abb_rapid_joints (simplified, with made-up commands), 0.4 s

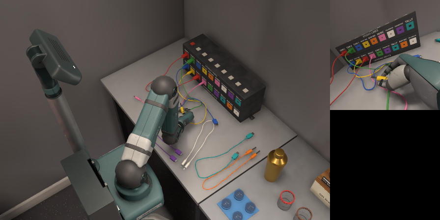R joints -32 58 126 -73 73, 499 321 45, 27 85 -44, 95 -30 0, 2, tips 15 35 125, 15 61 126, 6 44 68. Torso joints 697. Base. Camera -115 -640 1497, 29 55 -78, 84 -54 -6
MoveAbsJ [-32.3,57.6,125.7,-72.8,73.5], v10, fine, tool0;
g_MoveTo 2.5;
Set_thumb [14.8,34.8,124.7];
Set_index [15.4,61.0,125.8];
Set_middle [6.3,43.7,68.1];
Set_torso [696.7];
Set_base [0.0,0.0,0.0];

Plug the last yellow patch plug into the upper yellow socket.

MoveAbsJ [-32.6,54.9,126.8,-71.1,74.1], v30, fine, tool0;
g_MoveTo 0.3;
Set_thumb [15.8,40.8,122.7];
Set_index [16.3,55.4,124.1];
Set_middle [6.2,43.6,67.8];
